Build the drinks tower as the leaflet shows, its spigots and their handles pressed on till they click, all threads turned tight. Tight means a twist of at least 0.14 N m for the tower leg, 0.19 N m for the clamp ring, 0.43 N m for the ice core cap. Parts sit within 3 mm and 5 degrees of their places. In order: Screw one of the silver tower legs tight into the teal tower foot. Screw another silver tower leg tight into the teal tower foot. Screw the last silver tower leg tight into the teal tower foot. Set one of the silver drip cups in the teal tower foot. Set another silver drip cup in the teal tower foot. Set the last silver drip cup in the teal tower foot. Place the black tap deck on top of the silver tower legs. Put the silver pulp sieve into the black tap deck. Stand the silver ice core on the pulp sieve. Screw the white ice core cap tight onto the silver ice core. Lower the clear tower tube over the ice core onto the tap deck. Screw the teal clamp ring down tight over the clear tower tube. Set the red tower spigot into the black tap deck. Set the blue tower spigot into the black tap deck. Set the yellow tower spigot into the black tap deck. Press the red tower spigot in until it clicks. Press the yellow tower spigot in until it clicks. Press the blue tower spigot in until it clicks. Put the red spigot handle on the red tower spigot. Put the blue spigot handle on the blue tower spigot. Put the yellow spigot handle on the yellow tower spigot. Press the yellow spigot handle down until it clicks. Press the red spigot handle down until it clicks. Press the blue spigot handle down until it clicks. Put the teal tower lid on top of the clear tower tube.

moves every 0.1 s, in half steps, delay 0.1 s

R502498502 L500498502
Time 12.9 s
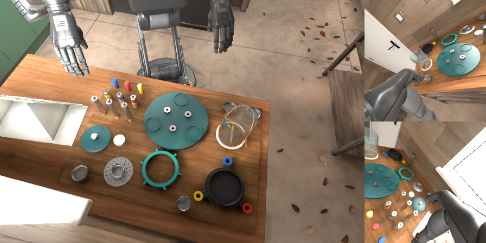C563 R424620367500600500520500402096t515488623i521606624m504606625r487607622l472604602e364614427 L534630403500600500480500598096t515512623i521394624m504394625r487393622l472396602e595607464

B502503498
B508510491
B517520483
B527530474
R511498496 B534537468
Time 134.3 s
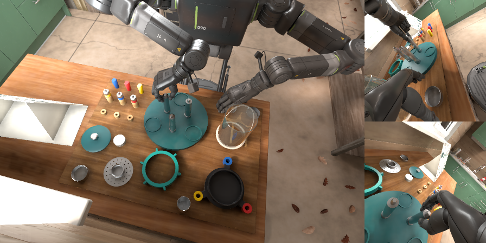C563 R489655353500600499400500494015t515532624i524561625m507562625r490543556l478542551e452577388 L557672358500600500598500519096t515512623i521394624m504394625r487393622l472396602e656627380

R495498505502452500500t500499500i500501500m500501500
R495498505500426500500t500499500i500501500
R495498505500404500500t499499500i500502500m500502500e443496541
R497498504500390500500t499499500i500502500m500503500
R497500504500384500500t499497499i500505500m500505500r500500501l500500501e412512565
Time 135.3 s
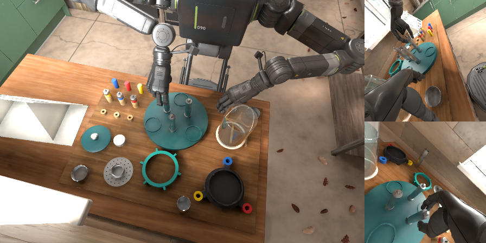C563 R488655353499600501491501400029t515525624i524568625m507569626r490541560l478540555e422583410 L557672358500600500598500519096t515512623i521394624m504394625r487393622l472396602e656627380

R500498500498406498500r500500502l500500502
R500496500498414498500r500500502
R500498500498418498500e476548512
R500498500500420500500r500500502l501500501
R500498502500418500500r500499501
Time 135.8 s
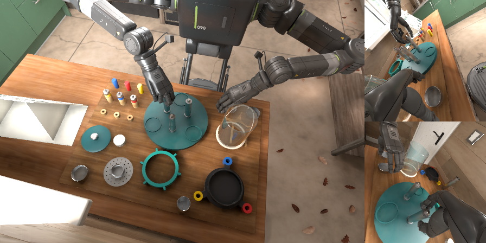C563 R488655353500600500562500422028t515525624i524568625m507569626r490541564l478540558e413590419 L557672358500600500598500519096t515512623i521394624m504394625r487393622l472396602e656627380

R500498502500416500500r500499501
R500498502500406498500l500499501
R500498500500394498500
R502498500498386498500e539530425
R502498500498382500500
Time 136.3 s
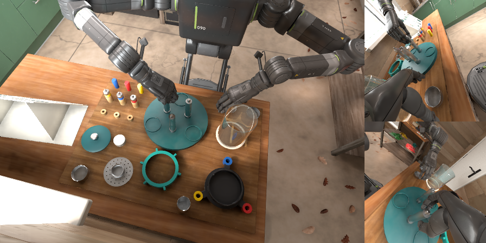C563 R488655353500600501599501485028t515525624i524568625m507569626r490540566l478539560e414602411 L557672358500600500598500519096t515512623i521394624m504394625r487393622l472396602e656627380

R502498502498380500500
R502498502500380500500e571510416
R502498502500382500500
R502498500500382502500e581496428
R500498502500410502500
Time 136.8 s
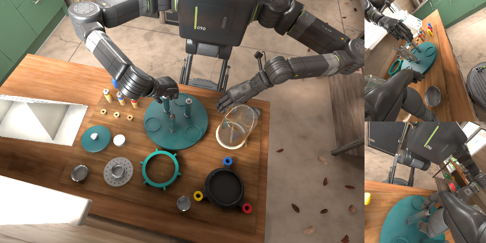C563 R489655352501600500567499574028t515525624i524568625m507569626r490540566l478539560e429606392 L557672358500600500598500519096t515512623i521394624m504394625r487393622l472396602e656627380

R500498502500452502500
hold
hold
hold
R500498502500510502500t500502500i500497500m500496499
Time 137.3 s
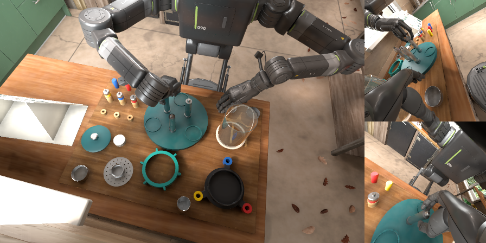C563 R489655353501600500532500595028t515525624i524568625m507569626r490540566l478539560e436606386 L557672358500600500598500519096t515512623i521394624m504394625r487393622l472396602e656627380

R500498502500522500500t500508500i500491500m500494499
R500498502500548500500t500510500i500495500e472498522
R497500504498572500500t500504500i499494500m500496500
R497500504498596500500t501503499i499496499m499498500e438498555
R497500504500610500500t502513495i498491497m499494497r500500498l501501498
